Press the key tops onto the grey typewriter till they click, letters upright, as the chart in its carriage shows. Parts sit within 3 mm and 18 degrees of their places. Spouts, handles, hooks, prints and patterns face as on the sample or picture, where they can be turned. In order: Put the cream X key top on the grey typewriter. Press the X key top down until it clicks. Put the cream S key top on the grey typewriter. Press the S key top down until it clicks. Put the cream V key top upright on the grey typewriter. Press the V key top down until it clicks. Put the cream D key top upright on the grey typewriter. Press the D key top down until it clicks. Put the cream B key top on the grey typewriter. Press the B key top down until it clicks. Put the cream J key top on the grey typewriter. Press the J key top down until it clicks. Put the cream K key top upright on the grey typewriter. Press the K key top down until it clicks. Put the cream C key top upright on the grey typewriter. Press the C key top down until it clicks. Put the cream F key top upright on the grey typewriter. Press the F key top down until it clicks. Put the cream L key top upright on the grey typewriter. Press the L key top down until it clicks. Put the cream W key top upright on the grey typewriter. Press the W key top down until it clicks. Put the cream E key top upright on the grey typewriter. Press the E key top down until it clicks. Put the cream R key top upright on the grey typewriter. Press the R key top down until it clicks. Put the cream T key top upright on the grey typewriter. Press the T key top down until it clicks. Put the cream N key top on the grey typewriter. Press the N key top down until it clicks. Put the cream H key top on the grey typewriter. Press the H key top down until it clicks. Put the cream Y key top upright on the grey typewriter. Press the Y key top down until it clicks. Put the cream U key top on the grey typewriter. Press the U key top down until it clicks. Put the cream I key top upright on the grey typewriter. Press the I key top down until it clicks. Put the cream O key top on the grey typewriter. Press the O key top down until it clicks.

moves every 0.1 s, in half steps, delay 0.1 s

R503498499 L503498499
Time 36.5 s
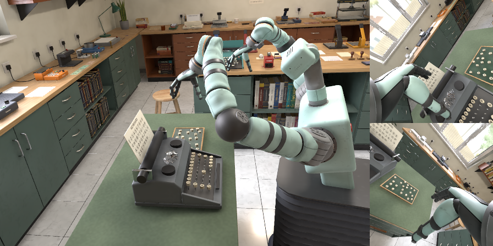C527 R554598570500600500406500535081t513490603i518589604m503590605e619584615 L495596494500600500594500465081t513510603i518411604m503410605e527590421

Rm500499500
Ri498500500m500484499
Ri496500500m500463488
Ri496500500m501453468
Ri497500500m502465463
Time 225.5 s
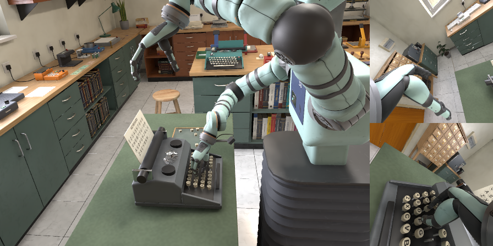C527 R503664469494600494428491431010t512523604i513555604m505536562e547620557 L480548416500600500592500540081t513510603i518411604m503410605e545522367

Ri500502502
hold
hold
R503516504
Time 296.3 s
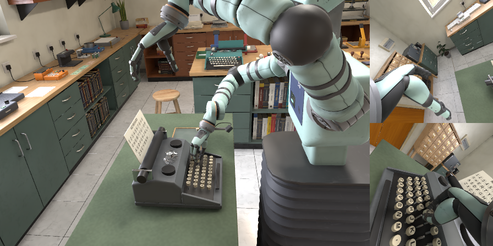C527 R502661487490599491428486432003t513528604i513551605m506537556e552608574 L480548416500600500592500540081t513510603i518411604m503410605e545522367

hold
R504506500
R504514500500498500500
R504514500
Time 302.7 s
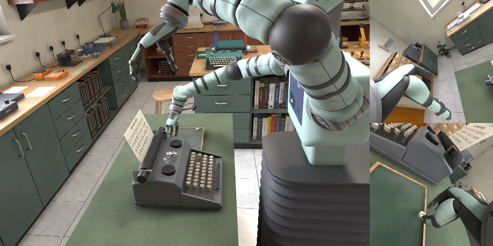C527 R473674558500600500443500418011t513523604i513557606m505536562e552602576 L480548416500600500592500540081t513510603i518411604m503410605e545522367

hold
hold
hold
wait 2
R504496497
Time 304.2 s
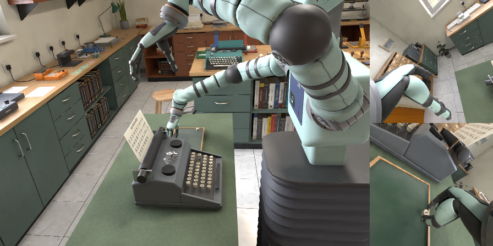C527 R473678557500600500443500418011t513523604i513557606m505536562e551605575 L480548416500600500592500540081t513510603i518411604m503410605e545522367

R506498505
R504500500
R503502499
hold
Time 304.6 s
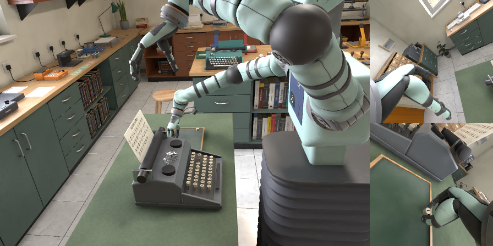C527 R474679558500600500443500418011t513523604i513557606m505536562e552606575 L480548416500600500592500540081t513510603i518411604m503410605e545522367

hold
hold
Rt500504500i500493499
hold
Rt500504500i500494500
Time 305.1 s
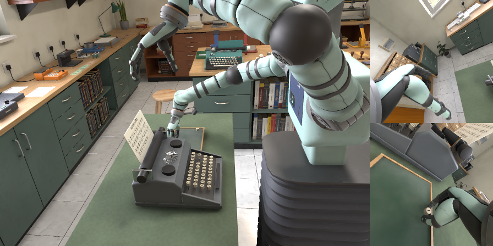C527 R474679558500600500443500418007t513525604i513553605m505536562e552606575 L480548416500600500592500540081t513510603i518411604m503410605e545522367

Rt500504500i500496500
Rt500502499i500498499
Rt501504499i501496498m500500498
Rm501500497
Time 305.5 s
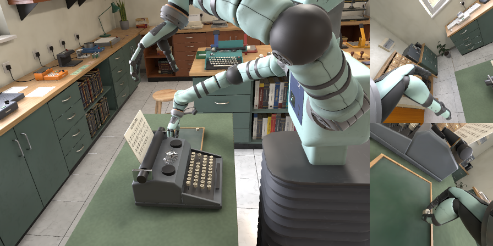C527 R474679558500600500443500418004t513526605i513551606m505536562e552606575 L480548416500600500592500540081t513510603i518411604m503410605e545522367

Rt501506499i501495499
Rt500506499m500500497
Rm500500497
hold
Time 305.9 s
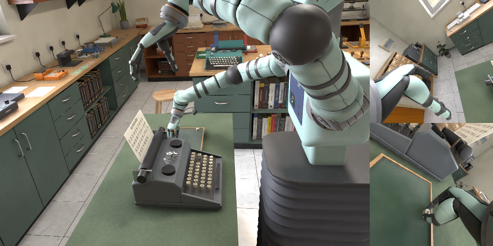C527 R474679558500600500443500418004t513527604i513550605m505536559e552606575 L480548416500600500592500540081t513510603i518411604m503410605e545522367

R503486499
R504468497m500501498
R511456488500486500500
R527452471499458502500e496476507
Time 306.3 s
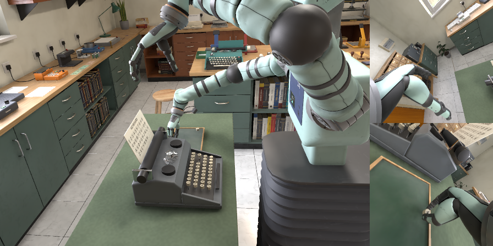C527 R475675558500600500444500417004t513527605i513550605m506537556e553603577 L480548416500600500592500540081t513510603i518411604m503410605e545522367

R538458457498438504500e490480502
R547468450499426502500e488492493
R549472445499420502500e484498487
R549474445498418504500e482496484
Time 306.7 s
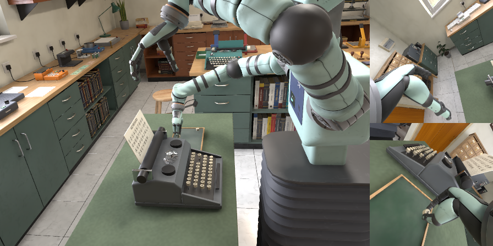C527 R483667549498600499489499401004t513527605i513550605m506538555e551599577 L480548416500600500592500540081t513510603i518411604m503410605e545522367

R551474446498418504500e480494483
R551474446499418502500e478492482
R552474444501418503500e476492481
R550474443502418505500e476490481
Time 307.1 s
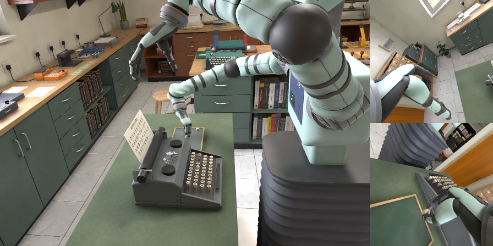C527 R493662537496600497548499412004t513527605i513550605m506538555e548597575 L480548416500600500592500540081t513510603i518411604m503410605e545522367

R548476444502418505500e474490477
R541480443502418505500e467492469
R529484436502420505500
R517490430502420505500
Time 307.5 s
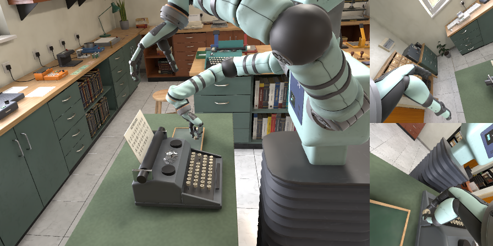C527 R502658525493600495590504457004t513527605i513550605m506538555e542595569 L480548416500600500592500540081t513510603i518411604m503410605e545522367

R505496426503420506500
R502498424505420507500
R501498426504422509500
R501496428504424509500
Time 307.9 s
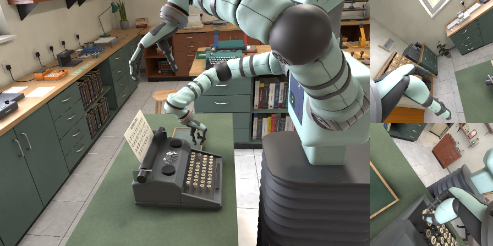C527 R503657508492599492598509517004t513527605i513550605m506538555e532596553 L480548416500600500592500540081t513510603i518411604m503410605e545522367

R502498436504430509500
R502500445503440508500
R501506460502458505500t502505498
R502514479503476504500
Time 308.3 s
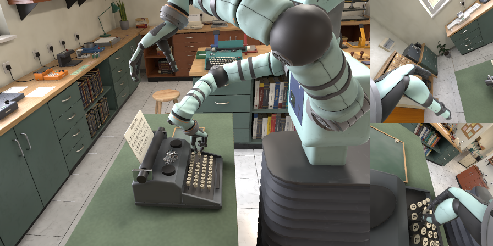C527 R503658494490599491577514562004t513527605i513550605m506538555e528597540 L480548416500600500592500540081t513510603i518411604m503410605e545522367

R502514492501488503500
R503506499
R504500502
Rt499504500i500496499m500499501
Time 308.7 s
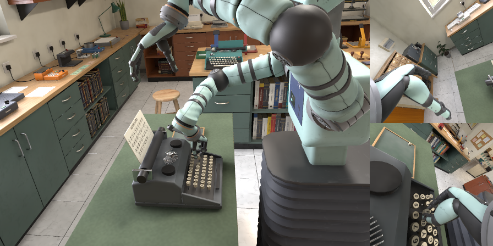C527 R503661492490599491572514568004t514527604i513550605m506538555e528599539 L480548416500600500592500540081t513510603i518411604m503410605e545522367

hold
hold
Rm500500501
hold
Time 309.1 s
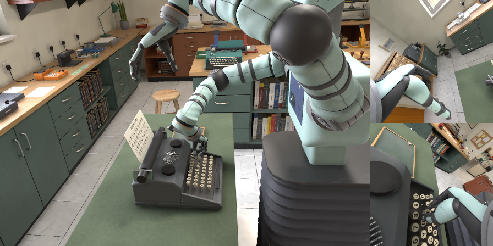C527 R503661492490599491572514568004t513527605i513551606m506537556e528599539 L480548416500600500592500540081t513510603i518411604m503410605e545522367

hold
R503498504
R502498505
hold
hold
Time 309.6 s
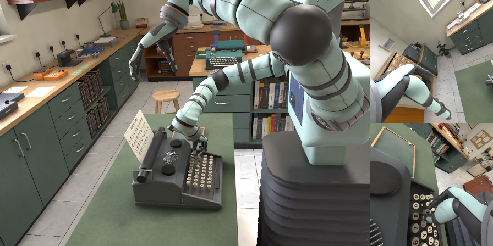C527 R503661493490599491572514568004t513527605i513551606m506537557e528599539 L480548416500600500592500540081t513510603i518411604m503410605e545522367

hold
R502506501500498500500
R502512501
R502512501500498500500
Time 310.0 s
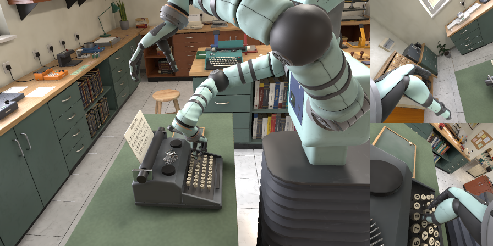C527 R503662493490599491571514569004t513527605i513551606m506537557e528600539 L480548416500600500592500540081t513510603i518411604m503410605e545522367

R504510502
R504506502
hold
hold
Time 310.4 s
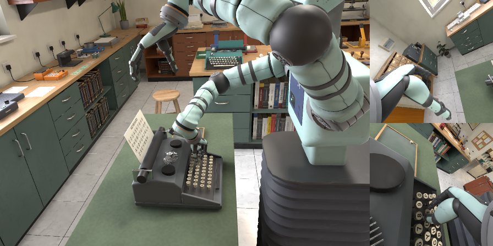C527 R503664493490599490571514569004t513527605i513550605m506537557e529602539 L480548416500600500592500540081t513510603i518411604m503410605e545522367

hold
Rt500502499i500498499
Rt500501500i500499500
Rt500499500i500501500
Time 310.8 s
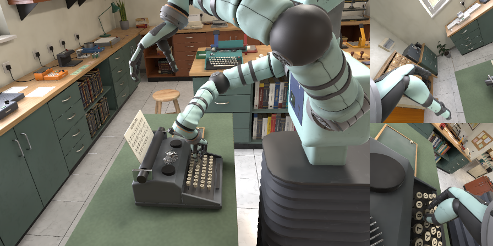C527 R503664493490599490571514569005t513526605i513551605m506537557e529602539 L480548416500600500592500540081t513510603i518411604m503410605e545522367

Rt500498500i500502500
Rt500498500i500503500
Rt500497500
Rt500497500i499504500m500500502
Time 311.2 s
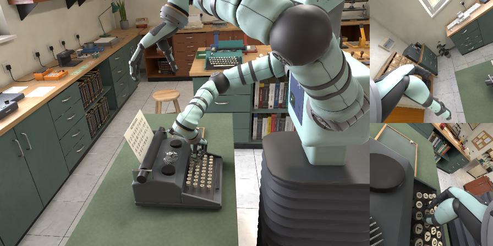C527 R503664493490599490571514569009t513524605i513553606m506537557e529602539 L480548416500600500592500540081t513510603i518411604m503410605e545522367

Ri500503500m500499503
Rt500499500i500502500m500499503
Rm500500502
R504490502m500500502
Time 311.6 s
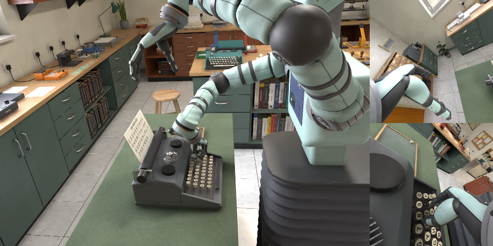C527 R503664493490599490571514569012t513522605i513556606m506536560e529602539 L480548416500600500592500540081t513510603i518411604m503410605e545522367

R507476504501500498500
R512474507505500496500t500501500m500501502
R522486509508500493500
R520496508506500492500
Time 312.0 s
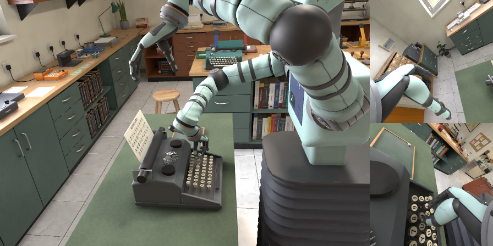C527 R505661494493600494571509570012t513522605i513556606m506537562e528597539 L480548416500600500592500540081t513510603i518411604m503410605e545522367

R512498504
hold
hold
hold
R497504505
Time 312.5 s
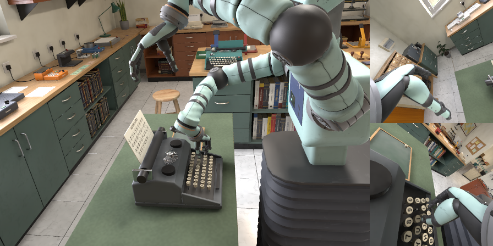C527 R507661495495600495571507570011t513523605i513556606m506537563e527597539 L480548416500600500592500540081t513510603i518411604m503410605e545522367

R495512509
R497516505
R501518503
R504518502
